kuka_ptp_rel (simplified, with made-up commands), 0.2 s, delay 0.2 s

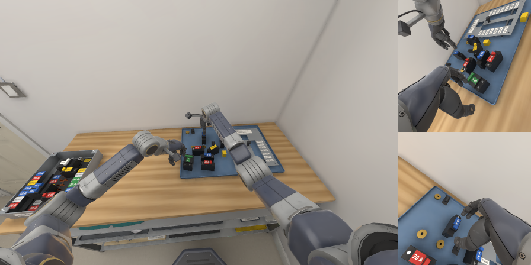R joints -5 62 -26 41 10 -65 22, 723 -64 132, 0 1 -100, 100 2 0, 53, tips 15 13 124, 24 81 126, 6 81 126, -10 40 66, -21 39 59. L joints 41 55 -77 100 46 -71 16, 510 79 138, 0 0 -100, -83 56 0, 53, tips 15 -13 124, 24 -80 125, 7 -81 126, -10 -41 66, -21 -39 59. Torso joints 656. Base. Head -3 43. Camera 119 -5 673, 73 -4 -68, -5 -100 0

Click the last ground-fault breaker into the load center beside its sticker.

R: PTP_REL {A1 -0.07, A2 0.04, A3 -0.02, A4 -0.06, A5 -0.04, A6 0.00, A7 0.06}
R: GRIP(52.9)
L: PTP_REL {A1 0.11, A2 -0.03, A3 -0.01, A4 0.02, A5 0.06, A6 0.04, A7 -0.10}
L: GRIP(53.3)
SET_base({forward -1.6, left -9.3, turn_left -3.19})
